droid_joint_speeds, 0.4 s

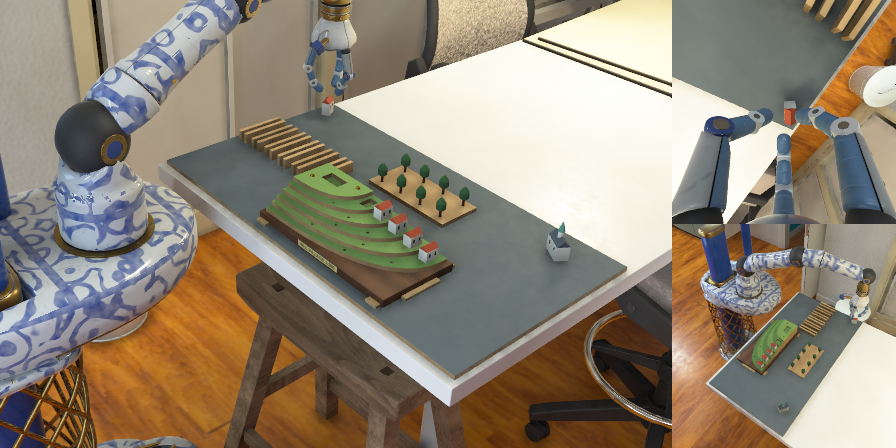R joints -9 58 13 45 -11 79 -71, 666 149 81, -2 0 -100, 2 100 0, 30, tips 0 -23 147, 20 12 147, -20 11 146. Torso joints 583. Base. Camera -448 -1133 864, 55 62 -55, 76 -65 4

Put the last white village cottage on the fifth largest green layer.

[-0.07, 0.16, 0.00, -0.25, -0.01, 0.08, -0.02, 0.79, 0.000, 0.000, 0.000, 0.000, 0.000, 0.000, 0.000, 0.000, 0.000, 0.000, 0.000, 0.000, 0.000]
